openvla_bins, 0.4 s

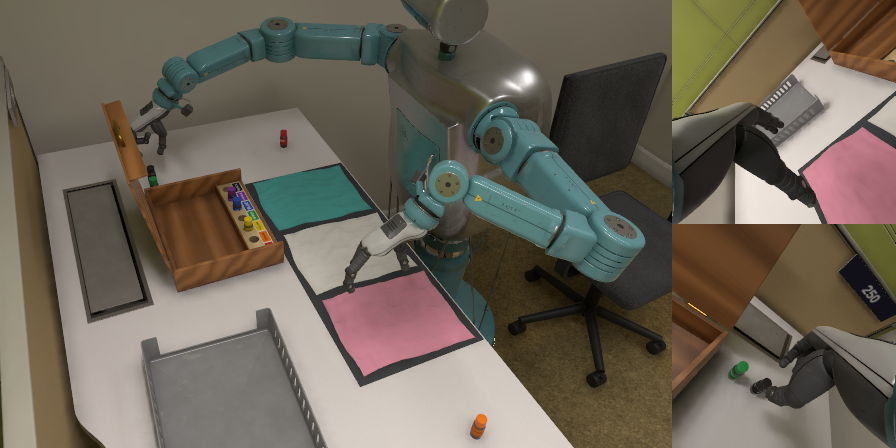R -482 -187 1488, -5 76 65, -95 16 -26, 21, tips 15 21 124, 16 72 125, 6 44 74. L 77 92 1060, -5 76 65, 91 -24 35, 96, tips 15 12 123, 21 -106 124, 4 -106 125. Base. Camera 955, 5 -76 -65

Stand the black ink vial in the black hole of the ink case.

123 141 142 128 128 129 56 128 128 128 128 128 128 128 128 128 128 128 128 128 128 128 255 128 128 128 128 128 128 128 128 128 128 128 128
